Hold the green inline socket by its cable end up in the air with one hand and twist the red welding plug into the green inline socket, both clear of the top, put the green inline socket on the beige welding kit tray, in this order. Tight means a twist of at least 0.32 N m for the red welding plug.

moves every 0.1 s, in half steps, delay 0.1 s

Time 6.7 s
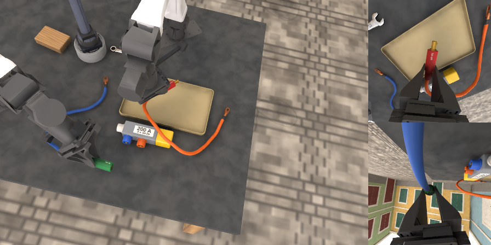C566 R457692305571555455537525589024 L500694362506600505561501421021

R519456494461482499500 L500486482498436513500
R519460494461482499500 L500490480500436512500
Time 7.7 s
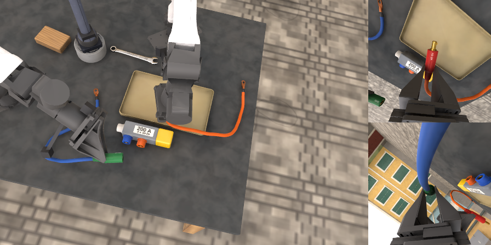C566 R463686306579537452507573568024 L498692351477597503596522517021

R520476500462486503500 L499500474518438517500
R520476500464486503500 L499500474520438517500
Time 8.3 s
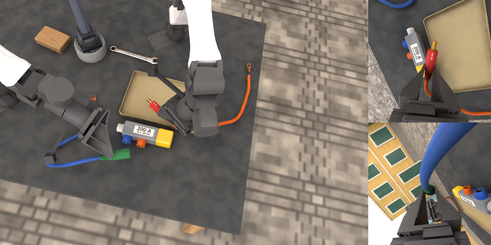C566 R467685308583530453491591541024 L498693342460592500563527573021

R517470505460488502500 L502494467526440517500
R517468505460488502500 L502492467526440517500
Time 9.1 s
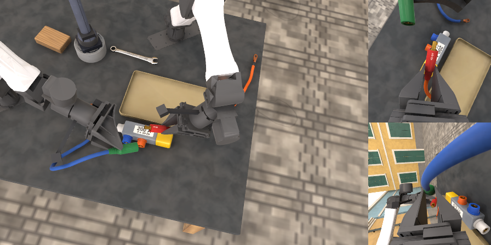C566 R472682311588520458476597495024 L500692329443582493488500599021

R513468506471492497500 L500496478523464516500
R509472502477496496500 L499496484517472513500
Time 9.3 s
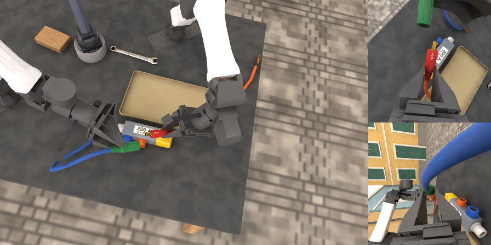C566 R473681311590517459475596485024 L500692326440579491475492596021

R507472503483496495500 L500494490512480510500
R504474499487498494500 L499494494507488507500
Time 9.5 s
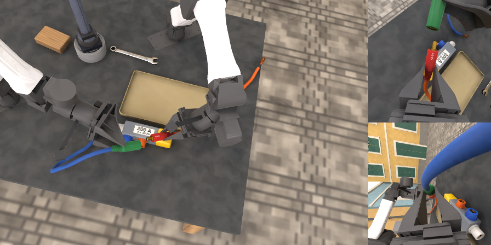C566 R474681312590516459474595480024 L500692324438578490467486594021

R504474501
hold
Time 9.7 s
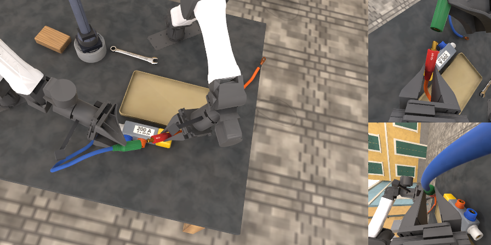C566 R474681312590516460473594479024 L500692324438578490465484592021

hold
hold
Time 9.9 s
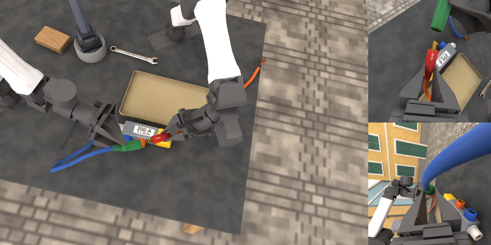C566 R474681312590516460474594479024 L500692324438578490465484592021

hold
hold
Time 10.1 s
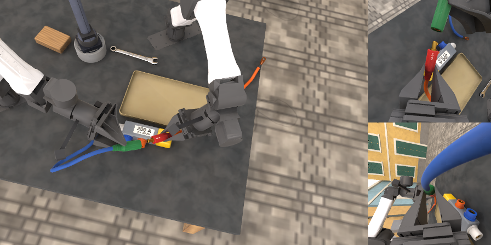C566 R474681312590516460473594479024 L500692324438578490465484592021

hold
hold
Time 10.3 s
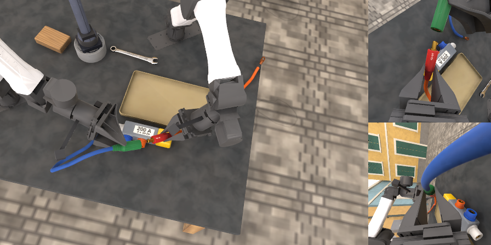C566 R474681312590516460473594479024 L500692324438578490465484592021

hold
hold
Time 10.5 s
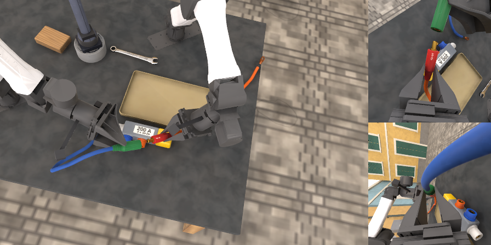C566 R474681312590516460473594479024 L500692324438578490465484592021

hold
hold
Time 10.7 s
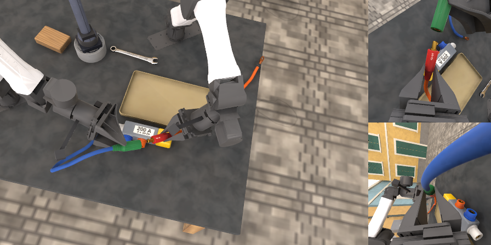C566 R474681312590516460473594479024 L500692324438578490465484592021

hold
hold
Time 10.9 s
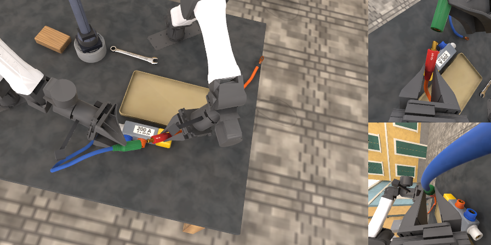C566 R474681312590516460473594479024 L500692324438578490465484592021

hold
hold
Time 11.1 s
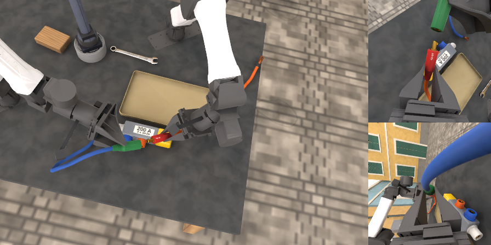C566 R474681312590516460473594479024 L500692324438578490465484592021

hold
hold
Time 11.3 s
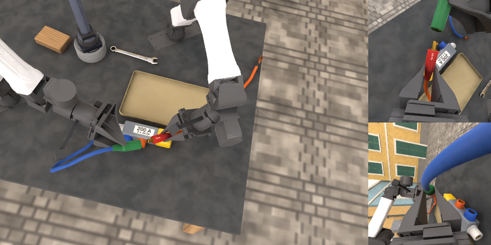C566 R474681312590516460473594479024 L500692324438578490465484592021

hold
R504470501492498489500 L498484502498500498500
R507468503489494488500 L497476505494502491500
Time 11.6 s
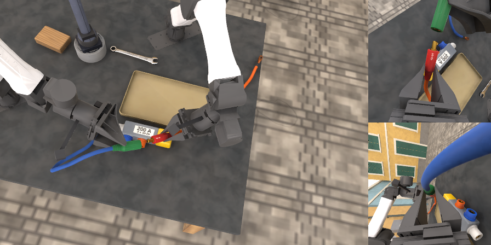C566 R474681312590516460474594478024 L500692324438578490465484592021

R511466506489490486500 L499468504493502485500
R514466508489490486500 L493466503493504483500
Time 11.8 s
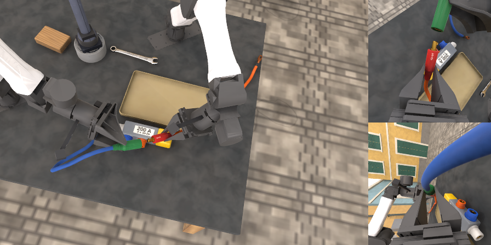C566 R474680312591515461475594477024 L500692324440580490465486593021

R511466506489492486500 L490470500493502487500
R507470505489494488500 L490474500497500493500
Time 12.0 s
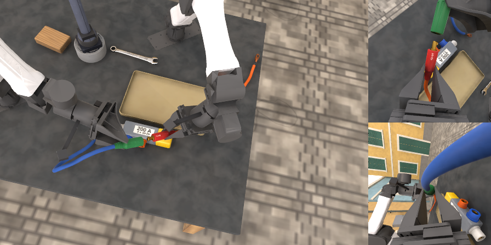C566 R475679313593512464478594475024 L500689325445583489466490594021

hold
L494482501498500500500
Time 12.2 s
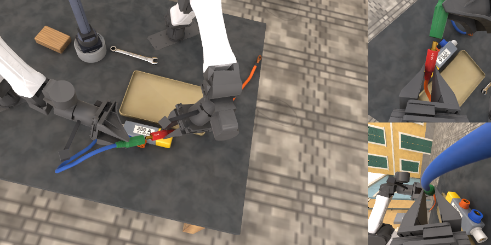C566 R476679314594510466480594474024 L499688325448585488466492594021

R502472498
hold
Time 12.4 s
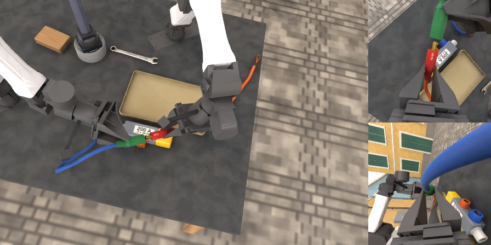C566 R476679314594510467481594474024 L499688325449585489466492594021

L496484499
hold
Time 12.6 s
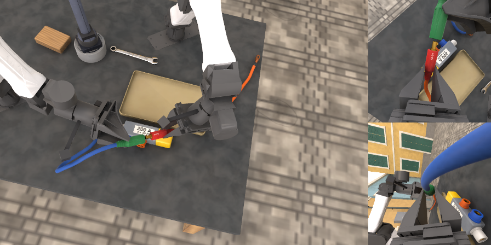C566 R476679314594510467481594474024 L499688325449585489466492594021

L494486499
L494494499498502500500
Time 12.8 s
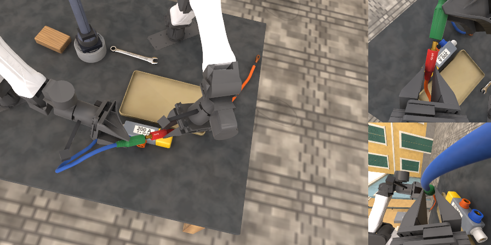C566 R476679314594510467481594474024 L499688325449585489467492594021

L496502499
L495504497498502500500
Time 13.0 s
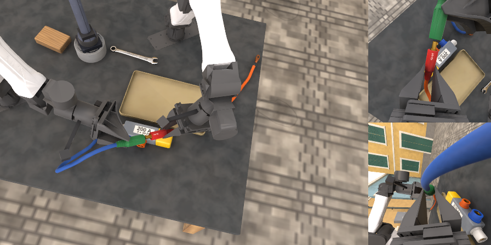C566 R476679314594510467481594474024 L499688325449585489467493594021

L493504495
hold
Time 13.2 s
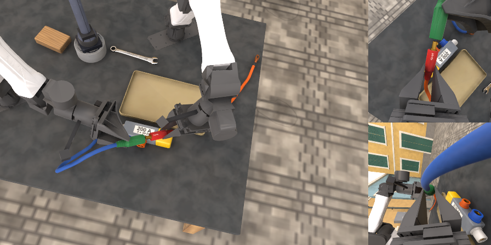C566 R476679314594510467481594474024 L499689324450586489468494595021

hold
hold
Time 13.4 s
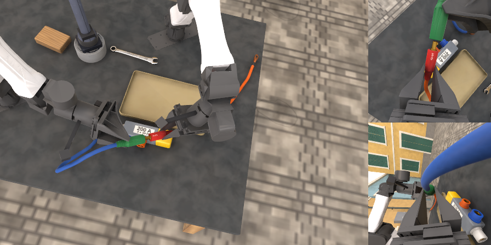C566 R476679314594510467481594474024 L499689324450586489468494595021

hold
L494494501502498502500
L492492500
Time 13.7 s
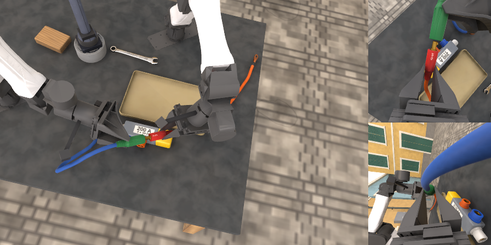C566 R476679314594510467481594474024 L499689324450586489468494595021

L491492498503498504500
R504474499 L489490496
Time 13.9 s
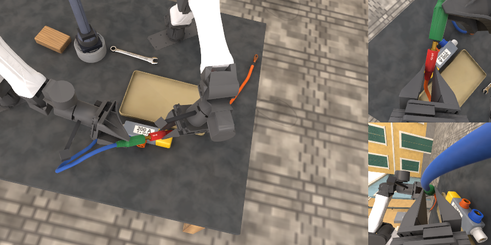C566 R476679314594510467481594474024 L498689325450586490468492594021

R504476501495498493500 L485486495499500504500
R505478503495496493500 L478480492497500507500
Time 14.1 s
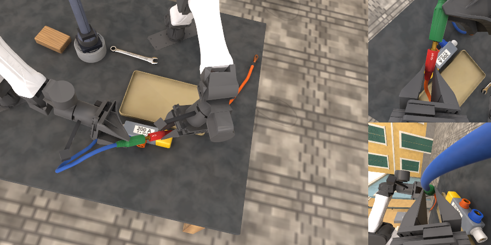C566 R476679314594510467481594473024 L498689324449586490467492594021

R511484514495492495500 L468472490494502509500
R514488520495488497500 L457464488492504514500
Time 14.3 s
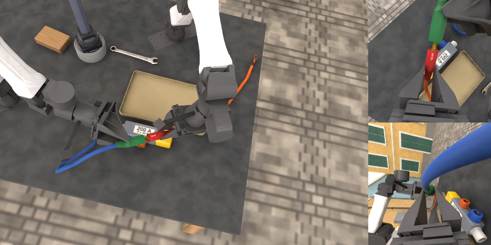C566 R477679315594510468481595474024 L497689324449586490467492594021

R517496525498486498500 L450458485489504516500
R521500533500482500500 L444448482486506521500
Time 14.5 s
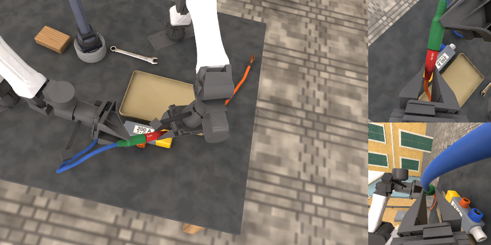C566 R477680315595510469481594473024 L495688323448585490468491594021

R523502534500480502500 L442448483
hold
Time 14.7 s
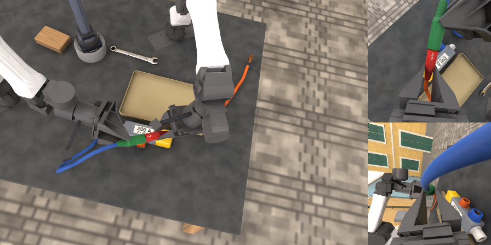C566 R477680316595510469481595473024 L494688323448585490468491594021

L444448482
hold
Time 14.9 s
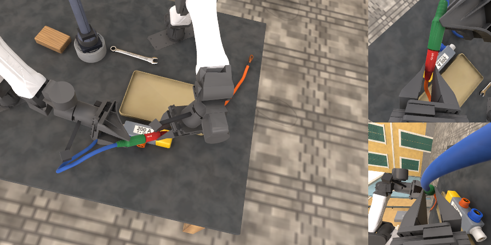C566 R477680315595510469481595473024 L494688323448585490468491594021

hold
hold
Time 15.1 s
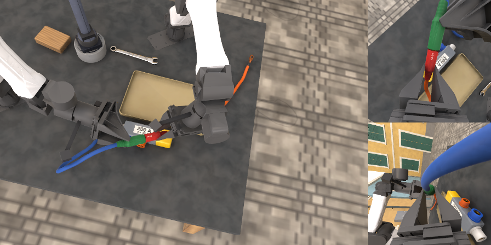C566 R477680315595510469481595474024 L494688323448585490468491594021

hold
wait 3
R526498538507482503500 L449452488479504518500
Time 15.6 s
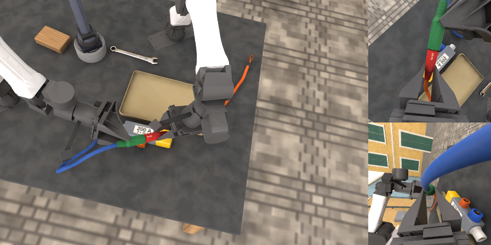C566 R477680315595510469481595474024 L494688323448585490468491594021

R526494540515484503500 L451454491473500517500
R526490538519488504500 L456454492465500517500
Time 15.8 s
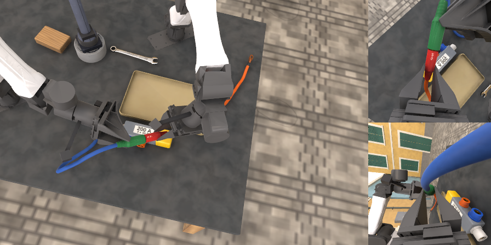C566 R477680315594512469480595477024 L495688323449585488467494594021

R523486532523494504500 L459448490458500516500
R521482524527500503500 L465444488454502515500
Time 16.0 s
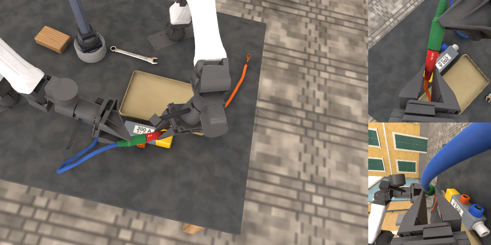C566 R477680316593518468476596483024 L495689324451585481464501593021

R518478517533504500500 L470444492450504516500
R514478511533508500500 L476446492448506516500
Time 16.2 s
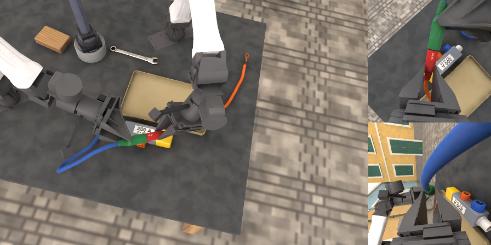C566 R478680316591524465472596493024 L495689324453583471462511592021

R510478508532512498500 L481450498450508516500
R507480503532514498500 L486454501451510511500
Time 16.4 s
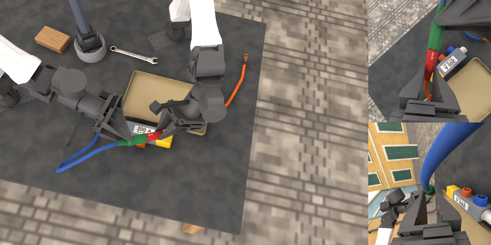C566 R478680316588530463469595504024 L496688323454579460461522589021

R506484499534516497500 L486458503451510508500
R506488499535518499500 L484458503452512503500
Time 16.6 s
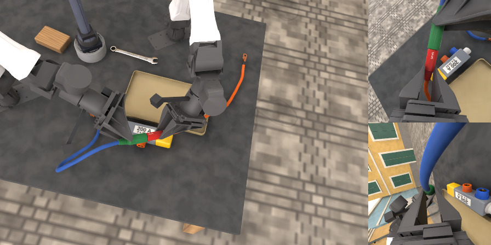C566 R478680316585536462468593516024 L497688323455574451460533586021

R504494499533518502500 L483458505455512499500
R504496497533518502500 L479458506456512496500
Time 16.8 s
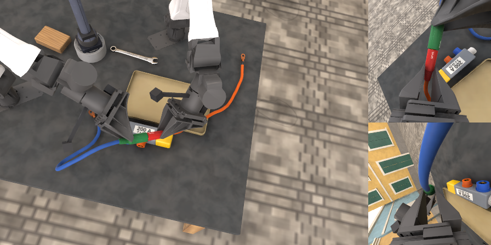C566 R478680317582542462468590529024 L497688323457569442461544581021

R504500497533518502500 L481456506456510494500
R500504498536518505500 L480456504454512495500
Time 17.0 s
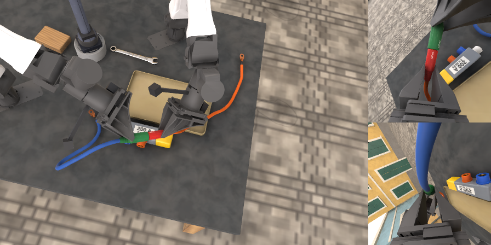C566 R479680317580547463468586541024 L498688324461565435463553576021

R495508497536518507500 L480452502450512493500
R493512495536518507500 L478448502447512492500
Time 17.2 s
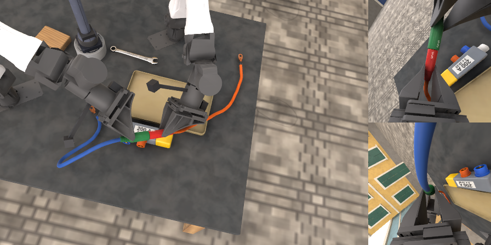C566 R479680318577553465469579553024 L498687324464559428465563570021

R491516498534516510500 L478444502447512492500
R489518496532516510500 L480438502449512491500
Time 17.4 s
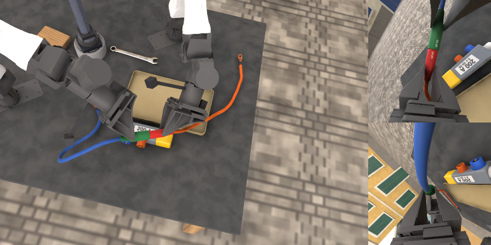C566 R479680318575558468471572563024 L498687324467553422467571562021

R487520494531514510500 L480434500449512491500
R485522495527514511500 L479432496452510493500
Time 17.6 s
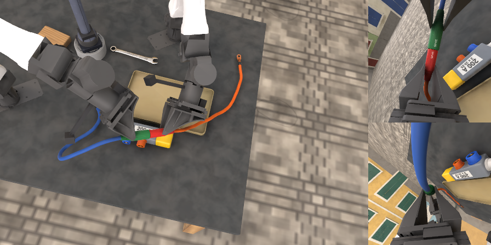C566 R480681319573562472472565571024 L498687324469547417468577555021

R483524495523512512500 L478432494456510492500
L480430494460512493500
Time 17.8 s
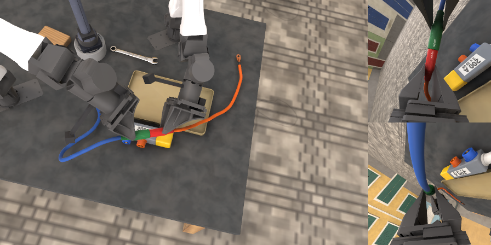C566 R479681319572565476472559576024 L498687325471542414469581550021

R484520493510510508500
hold
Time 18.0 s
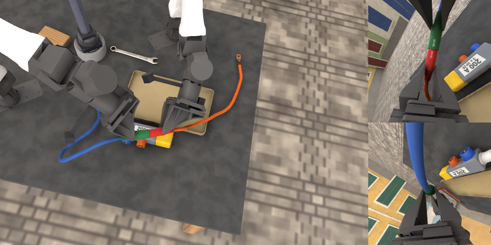C566 R479681319571567477471557577024 L498687325471540413470582548021

R485520495 L482432491469512496500
hold
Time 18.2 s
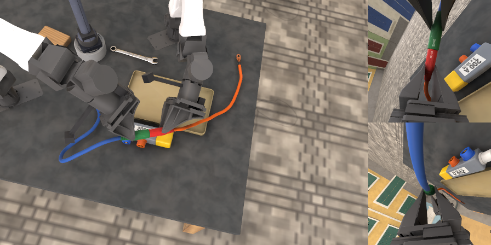C566 R479681319571567477471557577024 L498687325471540413469582548021

hold
R493508493505508503500 L486448492475508497530
R499496494502504500500 L491464494483506497500
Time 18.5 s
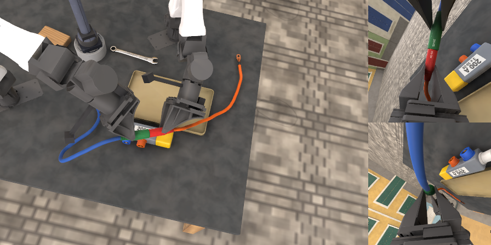C566 R479681319571567477471557577024 L498687325471540413469582548023

R509484492497502494500 L495482495492502500500
R514472489494500491500 L500498502500500500500
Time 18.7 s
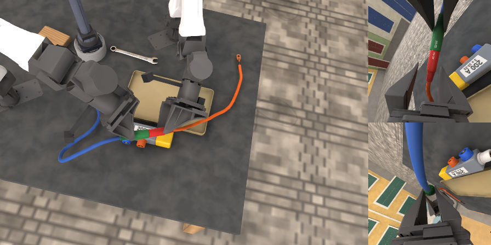C566 R479681320571567478471556577024 L498686325471539413470583547051

R516470489494500489500 L508494521
R519474492 L515484538500500500500
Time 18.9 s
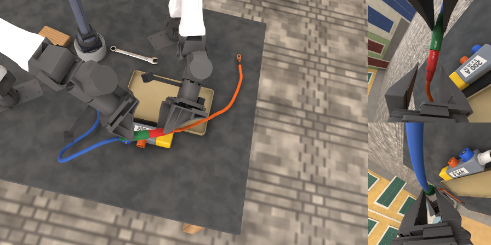C566 R479681319571567477471557577024 L498687325472540413469583547051

R523492493500500488500 L536468538498498500500
R532510498507500484500 L556458524498494500500
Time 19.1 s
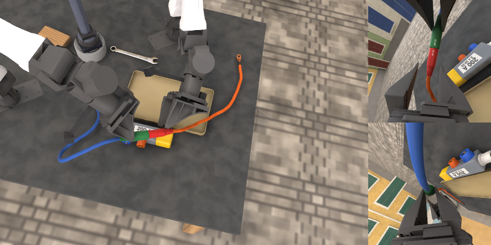C566 R479682319570567477471557577024 L500684329472539412469583547051

R545516524516492479500 L569464499500490498500
R559512550521486473500 L577476475502486498500
